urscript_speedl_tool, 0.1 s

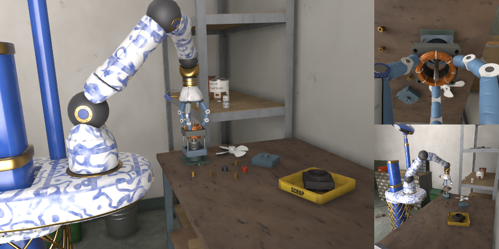R 8 273 1247, 1 100 -2, 26 2 96, 63, tips 0 -40 146, 33 19 146, -36 20 146. Base. Camera 420, -1 21 98, 100 5 0

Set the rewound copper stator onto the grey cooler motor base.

speedl(in_tool([0.003, 0.004, 0.054, 0.00, 0.00, 0.00]), a=5)
rq_move(168)
set_thumb([0.000, 0.000, 0.000])
set_index([0.000, 0.000, 0.000])
set_middle([0.000, 0.000, 0.000])
set_base([0.000, 0.000, 0.00])
